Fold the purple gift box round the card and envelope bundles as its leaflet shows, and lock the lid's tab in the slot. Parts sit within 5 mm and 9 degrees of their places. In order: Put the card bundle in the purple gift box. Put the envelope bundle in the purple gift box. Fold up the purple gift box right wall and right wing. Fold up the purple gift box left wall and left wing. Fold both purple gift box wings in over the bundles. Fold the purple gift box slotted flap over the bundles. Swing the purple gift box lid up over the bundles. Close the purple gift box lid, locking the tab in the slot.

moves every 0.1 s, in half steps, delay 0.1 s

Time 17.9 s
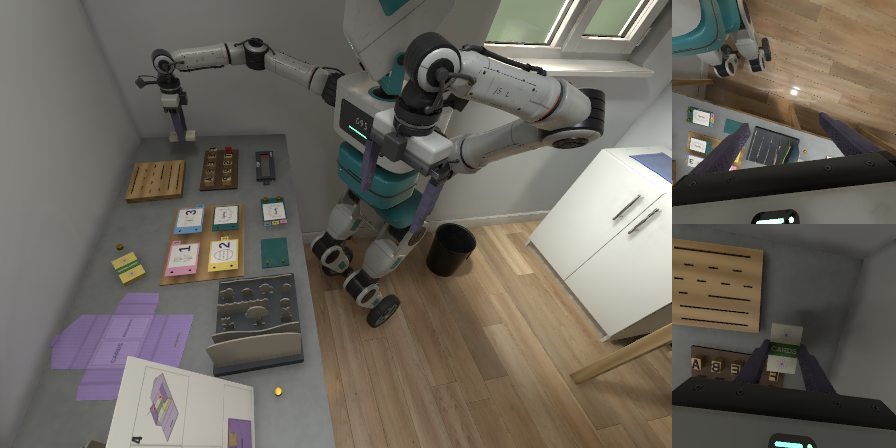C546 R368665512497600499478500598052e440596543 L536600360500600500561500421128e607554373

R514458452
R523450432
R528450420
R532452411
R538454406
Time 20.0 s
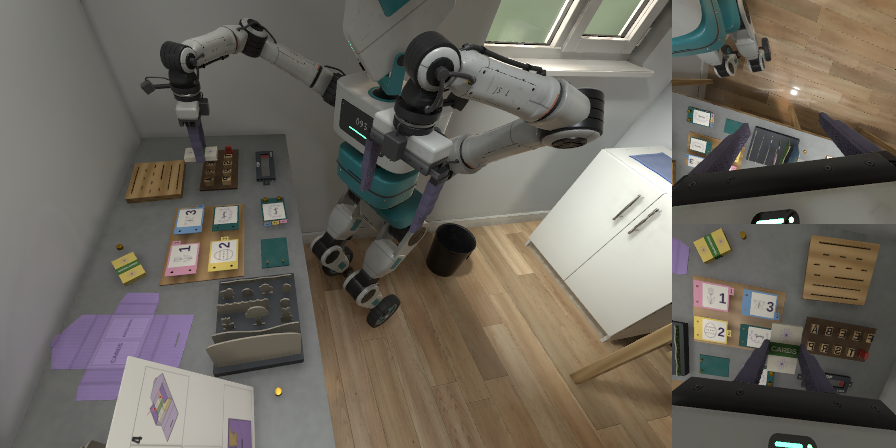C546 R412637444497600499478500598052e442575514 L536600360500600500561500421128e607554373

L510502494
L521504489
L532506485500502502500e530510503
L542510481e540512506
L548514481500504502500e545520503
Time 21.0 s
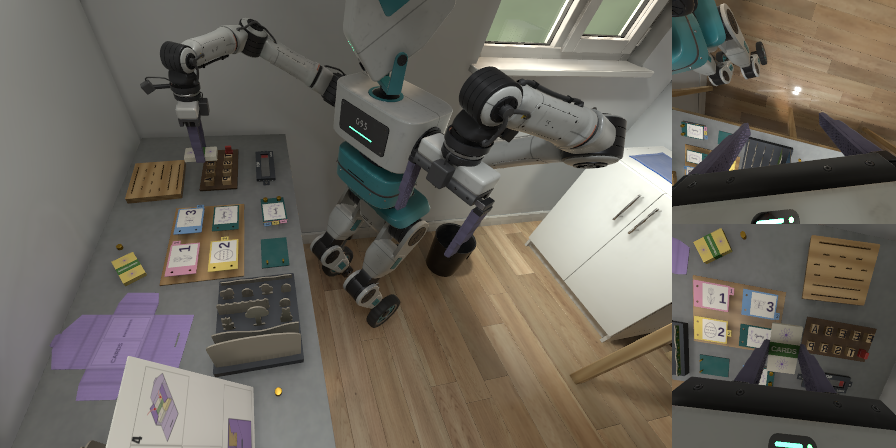C546 R412637444497600499478500598052e442575514 L556608353497600502556503417128e625565373

L545556501507524504500e546564491
L535562509507528504500e536570486
L521566515507534504500e527572484
L507566522507540506500
L497564528505544505500e504574474
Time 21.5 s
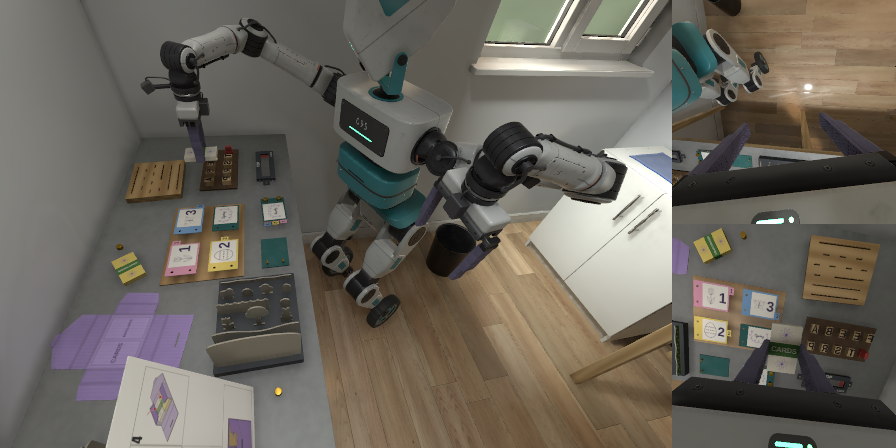C546 R412637444497600499478500598052e442575514 L566624354493599511533512406128e637584370

L488560532503548505500e495570472
L479554534501550504500e483562469
L472548536499552504500e472560464
L469540536497554505500e464552462
L469532536493554504500e459544465
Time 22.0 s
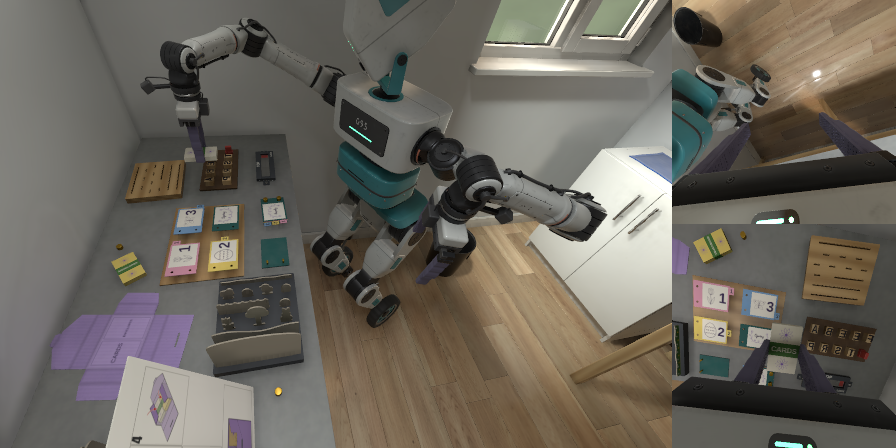C546 R412637444497600499478500598052e442575514 L562640363495599516486515402128e634603362

Re500498498 L469526534491552502500e456532469
L470522530491548502500
L471518528489550501500
L478514523489542501500e460508478
L483510518489534501500e469500484
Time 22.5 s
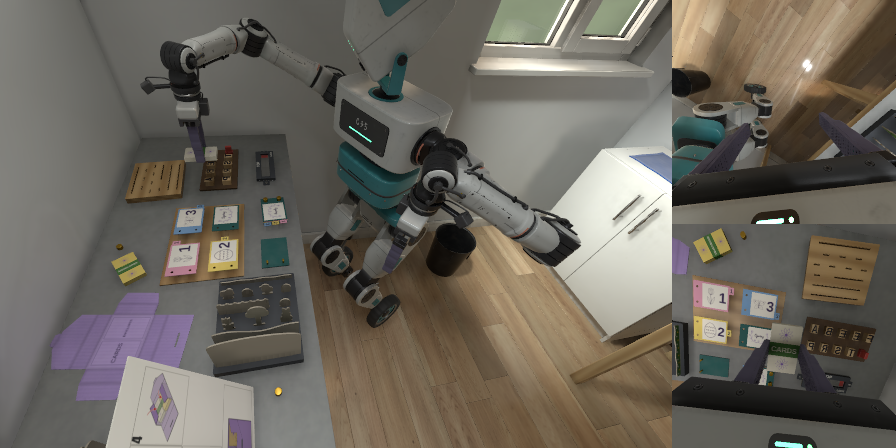C546 R412637444497600499478500598052e442575514 L554647372499600509441507419128e621612353

L486506515490530500500e469498484
L487504511492524500500e474498487
L492502508494516501500e487498493
L497502505498510500500e493498496
L500502502500504500500
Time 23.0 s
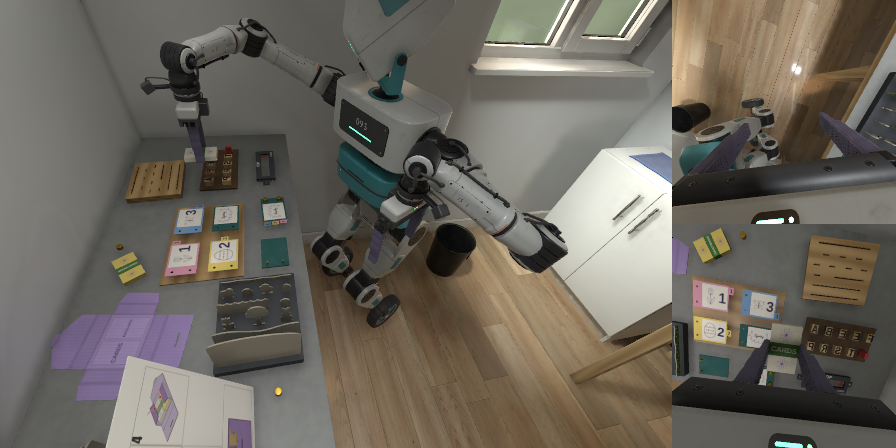C546 R412637444497600499478500598052e442575514 L550649376500600500422500437128e614612350

L498500500
hold
L500500500500500500500
hold
B500500503
B500500509
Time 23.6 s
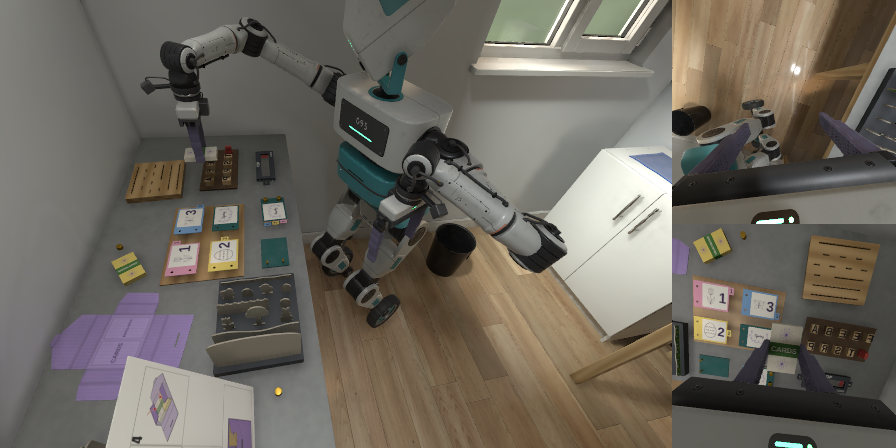C546 R412637444497600499478500598052e442575514 L550649376500600500421500438128e613611349

B500500517
B500500525
L502500499 B500500533
R501500498 B500500540
B500500547
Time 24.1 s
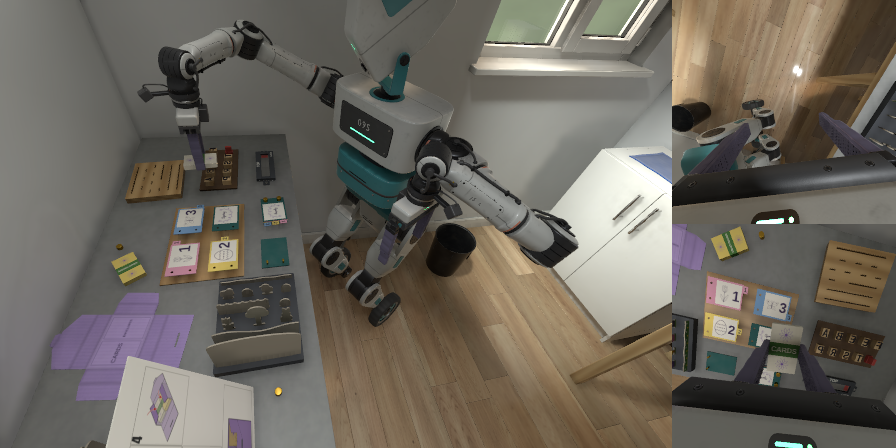C546 R415637433497600499471500596052e440575505 L558649375500600500426500433128e623611354

B500500554
R501498498 B500500560
B500500565
B500500569
L502500501 B500500573
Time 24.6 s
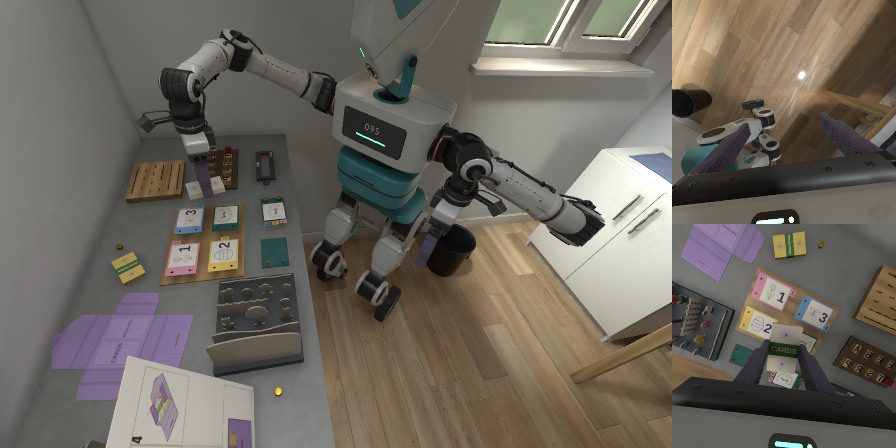C546 R428637403497600499451500587052e437575479 L579649378500600500442500418128e648611371

R500500500 B500500577
R501500498499498502500 B500500579
B500500580
B500500581
B500500581
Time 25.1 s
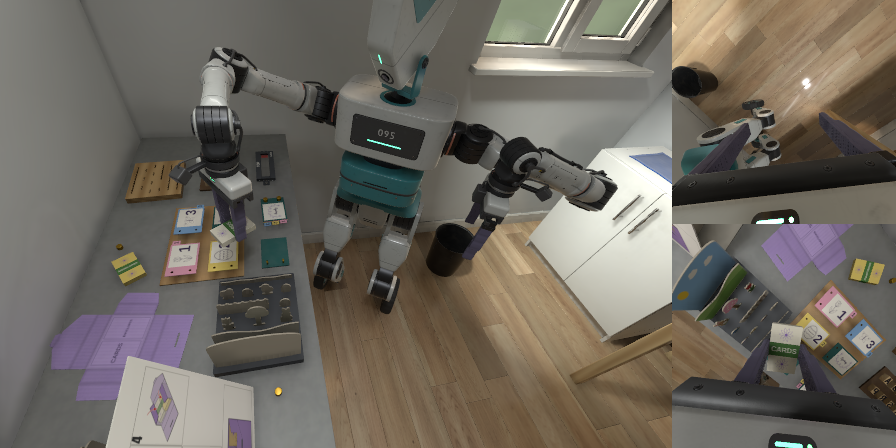C546 R455637368497600498427500568052e441575443 L608649388500600500469500405128e676611402

B500500580
B500500578
B500500576
B500500573
B500500568
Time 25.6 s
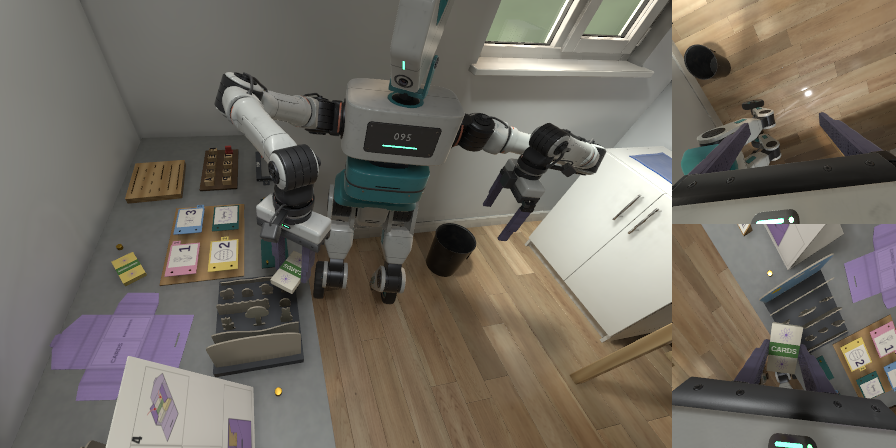C546 R493637342498600497410500543052e457575409 L632649407500600500499500400128e693611441

R498500501 B500500563
B500500558
B500500552
B500500545
L500500498 B500500538
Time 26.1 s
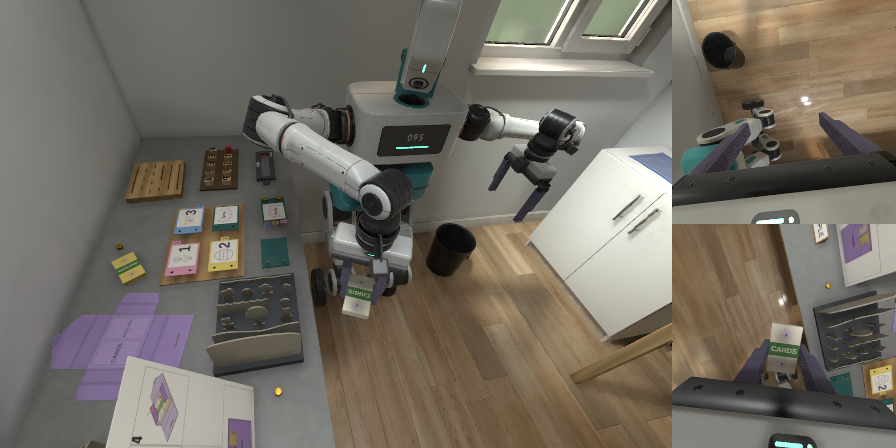C546 R527637331499600496402500521052e476575387 L647649427500600500523500403128e697611474

R498500500 B500500531
B500500524
R498498500500502498500 B500500516
R498498500 L498500498 B500500507
R498500500
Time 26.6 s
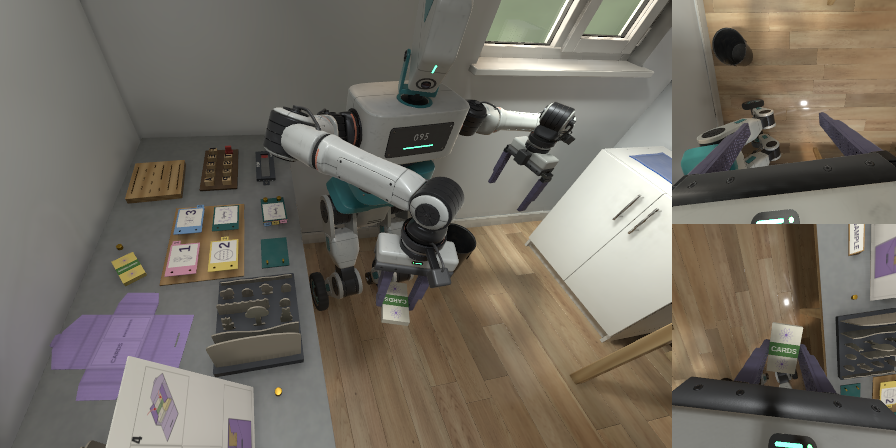C546 R543637328500600496401500510052e486575379 L652649437500600500533500406128e697611489

hold
hold
hold
B501500499
B504500493
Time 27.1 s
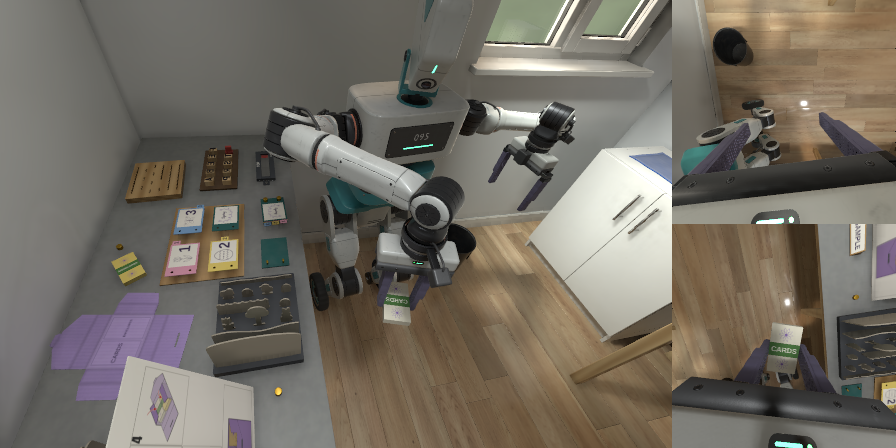C546 R543637328500600496401500510052e485575379 L652649437500600500533500406128e697611489

B509500482
B516500471
R498500498 B522499461
L499500496 B527499452
B531498443
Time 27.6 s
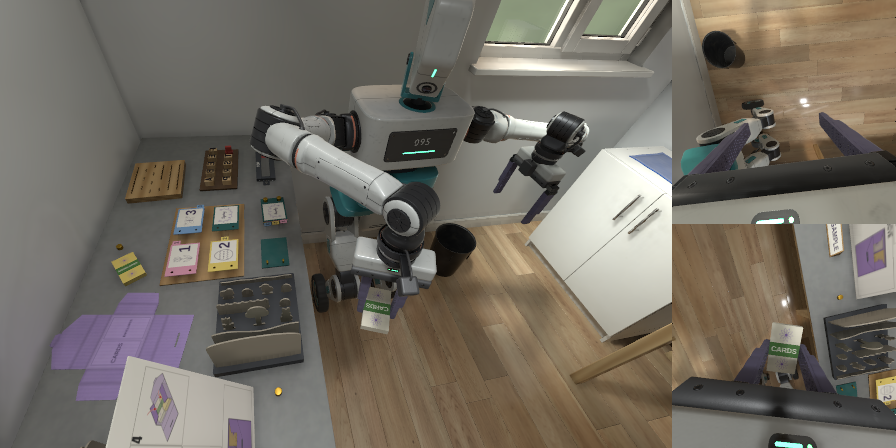C546 R530636323500600496402500520052e479575379 L649649420500600500524500403128e699611471

R498502500 B535498436
B538497430
B540497426
B541497424
B542497423
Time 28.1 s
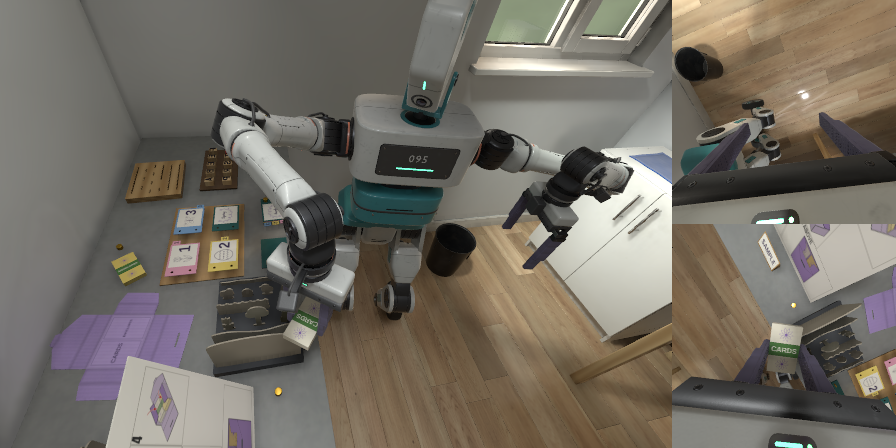C546 R495637316499600496411501545052e461575383 L635649378500600500497500400128e697611416

B542497424
B540497426
R498498501 B538498430
B535498435
B531498442
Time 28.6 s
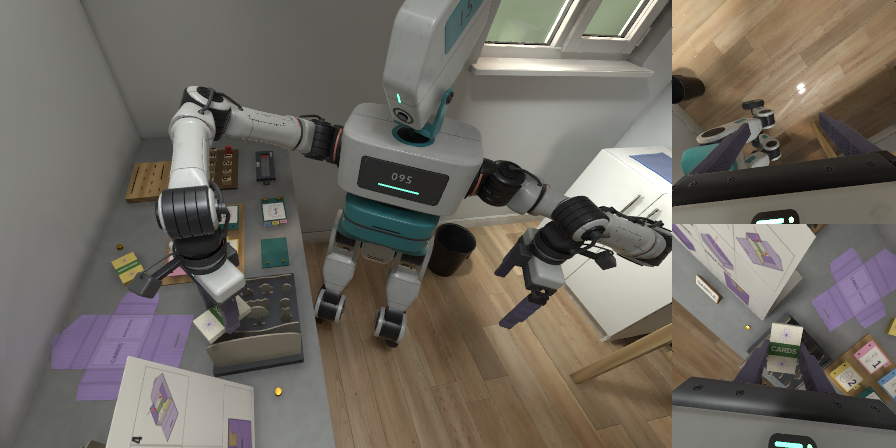C546 R456637318498600497427501568052e443575392 L609649338500600500469500405128e678611357

R500500500 B527499451
B522499460
R504500498 B516499469
L502500501 B511500480
B505500491
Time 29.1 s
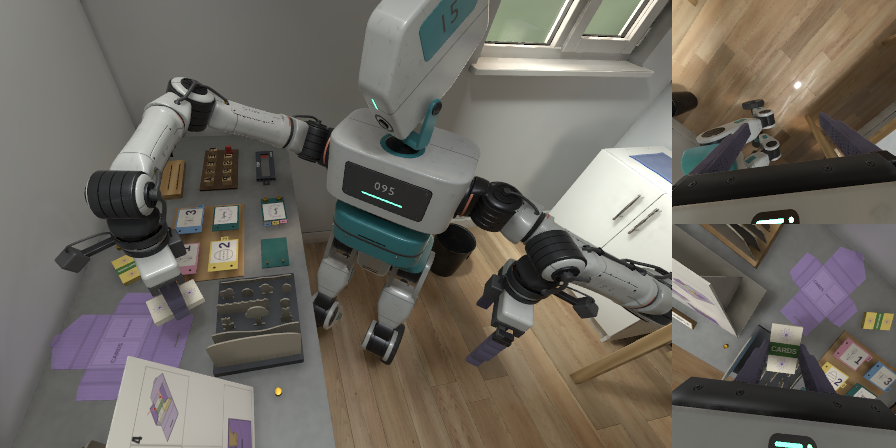C546 R435637324497600497439501579052e433575401 L588649320500600500455500411128e658611324

R503498500
L502500501 B500500499
R500498500 B502500497
L500500500 B503500495
B504500493
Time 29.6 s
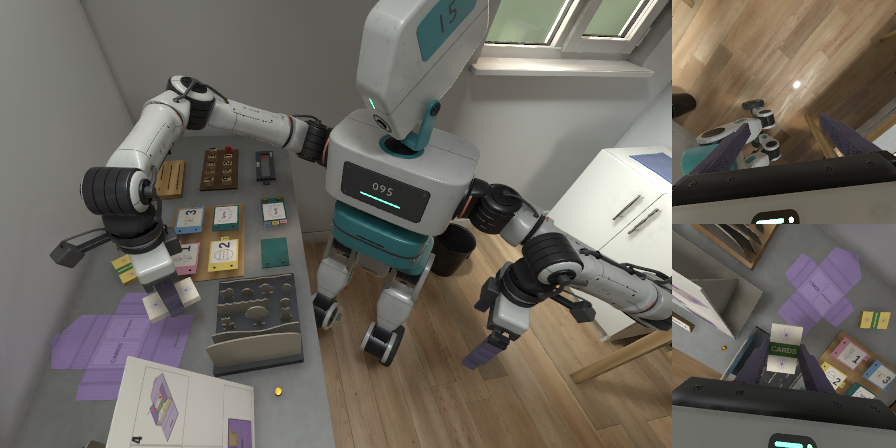C546 R433636325497600497440500580052e432575401 L587649318500600500453500412128e656611321

B504500492
B505500491
B506500490
B507500488
B507500487
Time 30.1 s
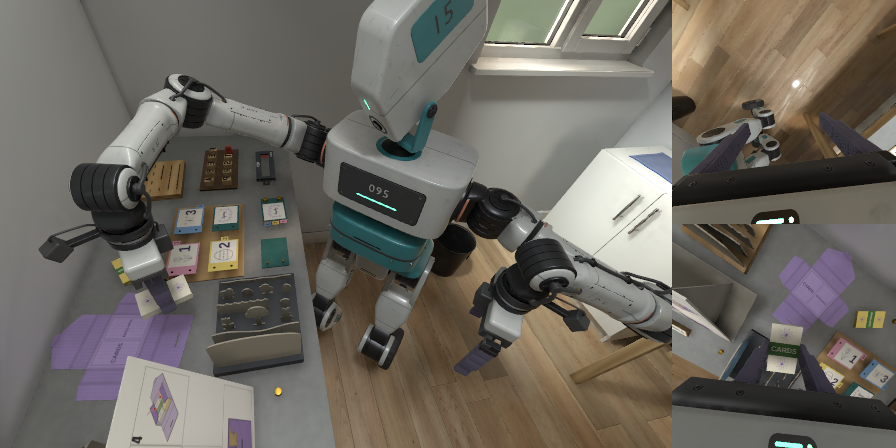C546 R429636327497600497443500582052e431575403 L582649315500600500450500413128e652611315

B507500487
B508500486
B508500485
B509500484
B509500483
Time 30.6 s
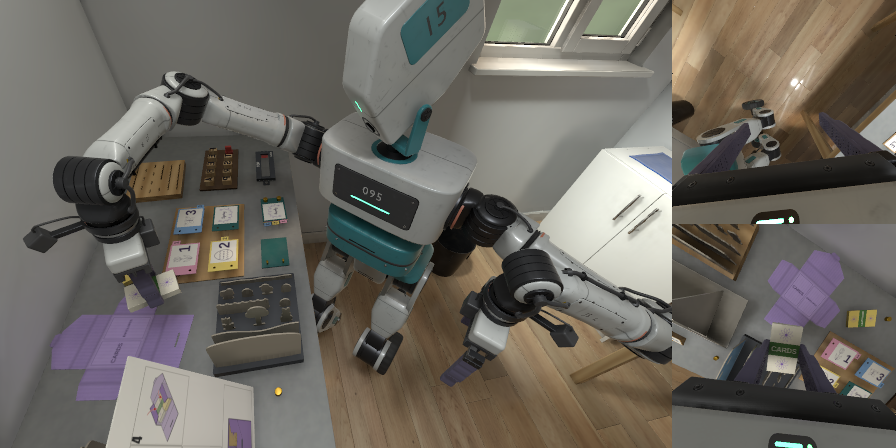C546 R422637330497600498448500585052e428575406 L575649310500600500446500416128e644611307

B509500483
B509500483
B510500483
B510500483
B509500483
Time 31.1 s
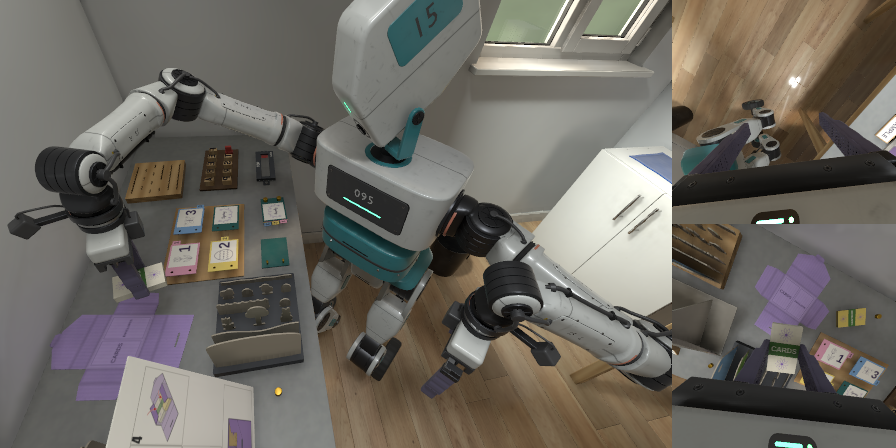C546 R415636334497600498453501588052e425575410 L565649304500600500440500420128e635611296

B509500483
B509499483
B509499484
B508500485
B508500485
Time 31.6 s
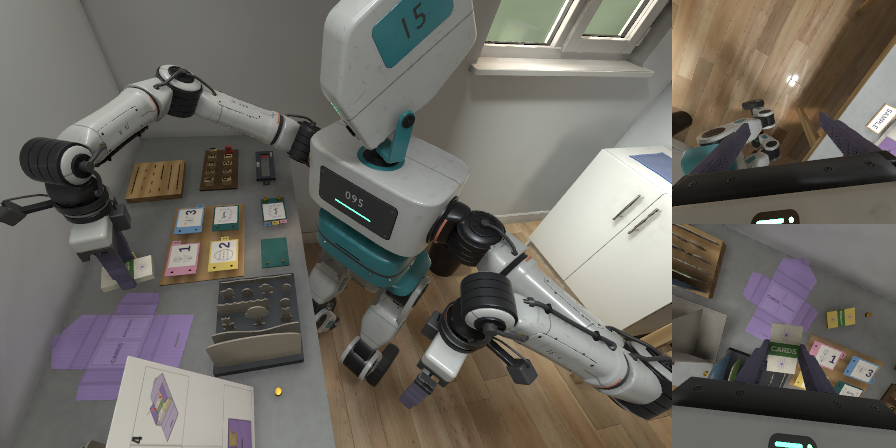C546 R407637339497600498459501591052e423575414 L555649299500600500435500424128e624611287

B508500486
B507500487
B506500488
B505500490
B505500491
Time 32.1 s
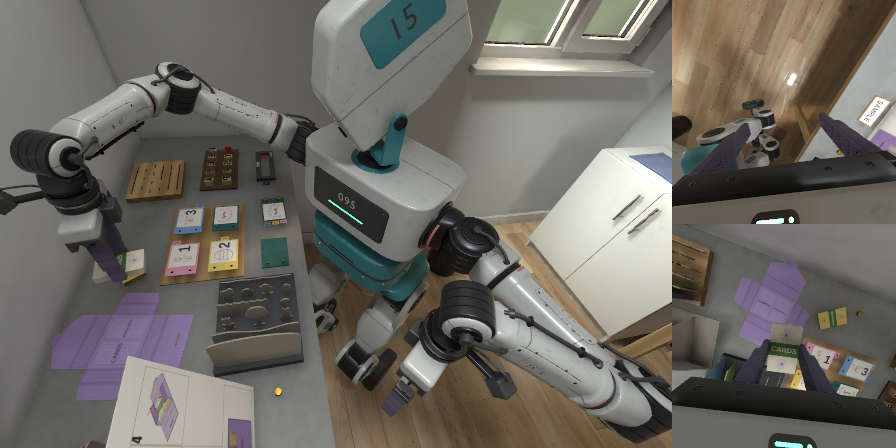C546 R402636343497600498464501593052e421575417 L548649296500600500431500427128e615611280

B505500492
B504500493
B503500495
B502500497
B501500498
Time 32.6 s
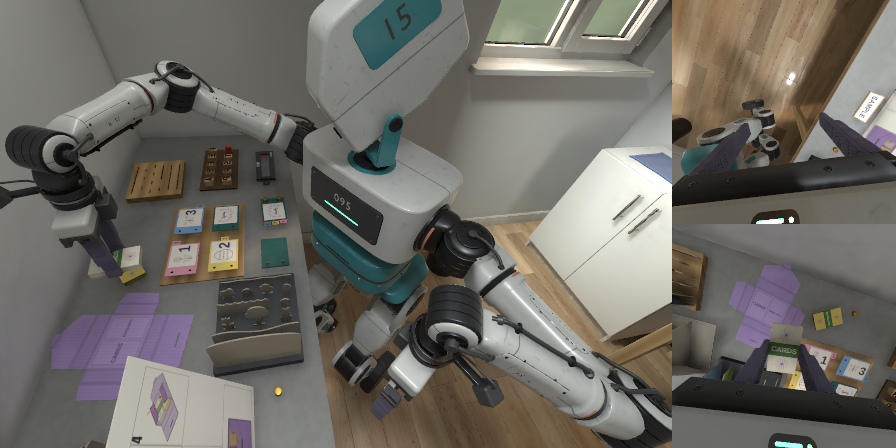C546 R399636345497600498466501594052e420575419 L544649294500600500429500429128e610611276

hold
hold
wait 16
B500500498
B500500487
B500500474
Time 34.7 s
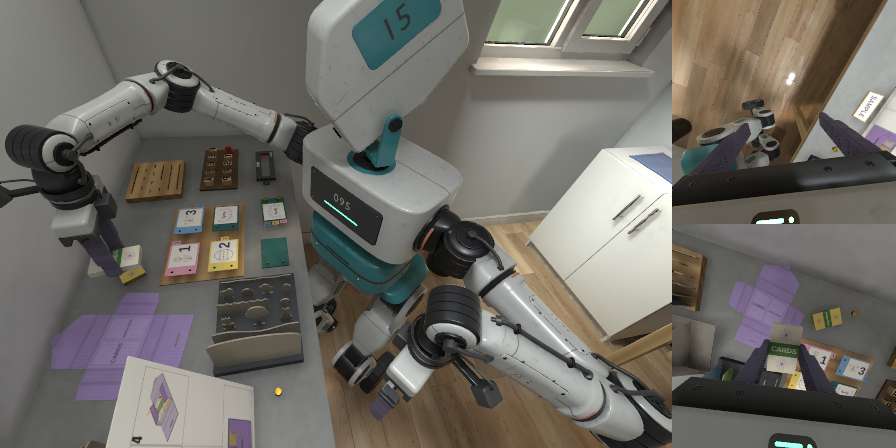C546 R398636346496600498467500594052e420575419 L543649294500600500429500429128e609611275

B500500469
R499500502 B500500478
hold
hold
hold
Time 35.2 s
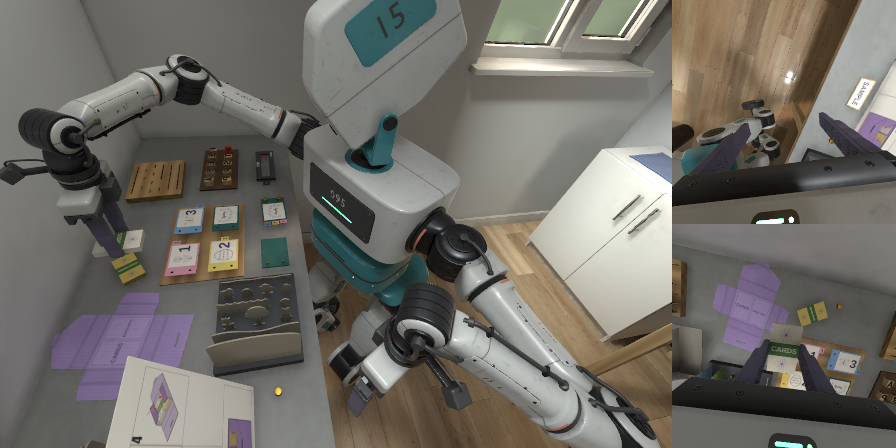C546 R395637357497600498474501597052e422575429 L535649294500600500424500435128e600611270

hold
hold
L480490532499492504460
L460482565500482506460e427490472
Re502496501 L447478582502480509460e410468474
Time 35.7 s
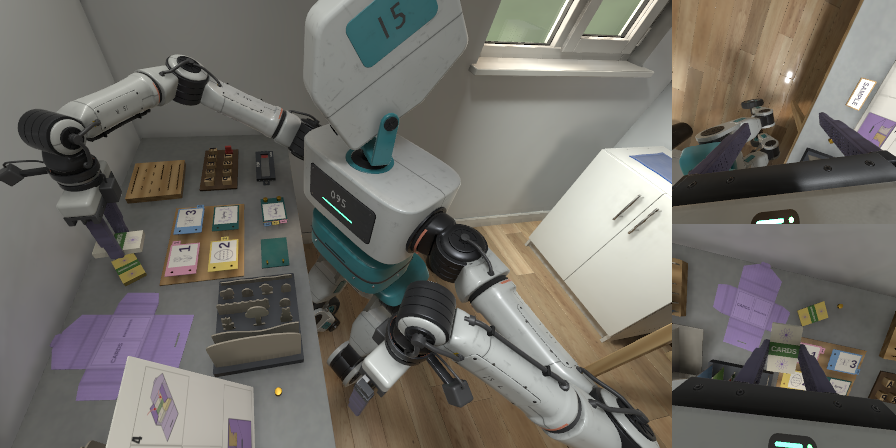C546 R395636356496600499474500597052e422575428 L534648297499600500426499433128e597611269

L443478588501478511500e399454481
L439480586501476511470e389454486
L432486584504476509500
L426492581504478509500
L423496577503478511500
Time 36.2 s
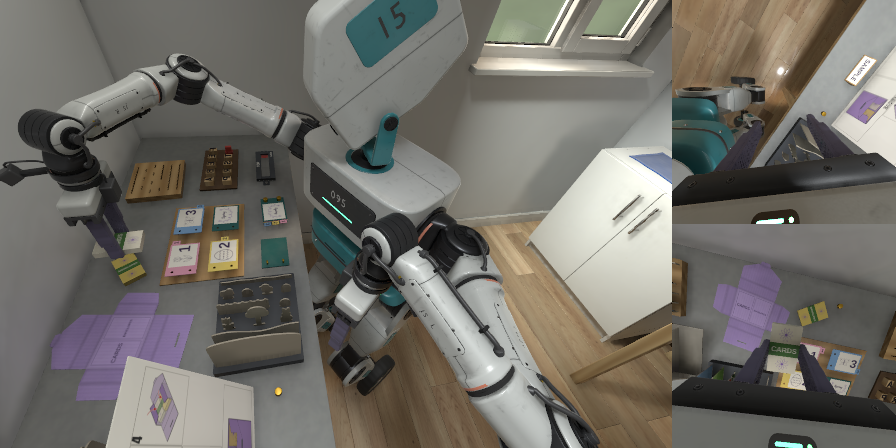C546 R395636357496600499474500597052e422575428 L518643319490600498442493419084e567601265

L418498572505476512500
L412500564505476512500
L406504550505478512500
L398506537505478512500
L394508527507478512500
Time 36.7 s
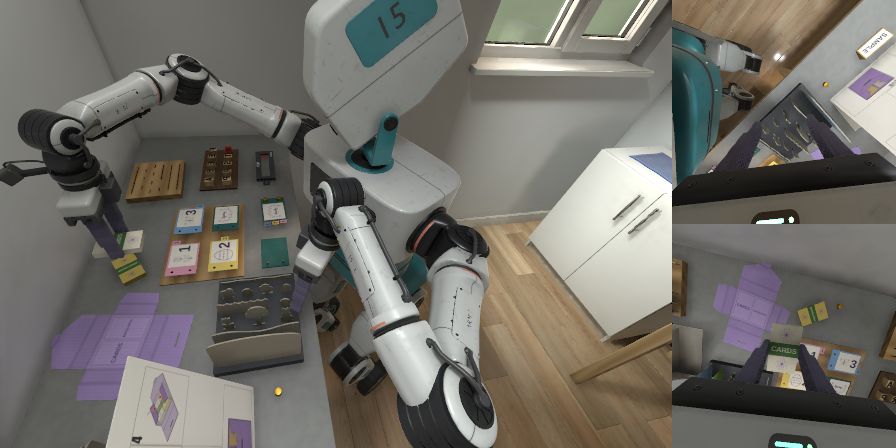C546 R395636357496600499474500597052e422575428 L495643337482598497462490408084e537593273

L391512522506478514500
L391514516504476514500
L390516512505476512500
L392522500507478512500e466512523
L393528487506478514500e475522515
